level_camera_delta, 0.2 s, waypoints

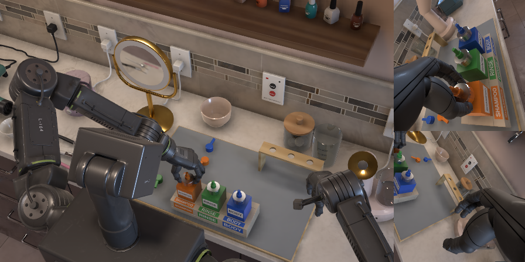R 203 1057 710, 0 100 1, -5 -1 100, 46, tips 12 10 104, 20 68 105, 5 69 106, -8 34 55, -18 33 50. L -99 1205 894, -2 100 -1, -100 -2 -4, 28, tips 12 -19 104, 20 -58 105, 6 -59 105, -8 -33 51, -18 -33 46. Base. Camera 2192, -5 75 66, 100 6 0

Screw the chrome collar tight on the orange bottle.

R501500500500500500499t500500500i501500500m500500500r500500500l500500500 L503499504500531498485t503480494i499511497m500511496r500500498l500500498 B500500500
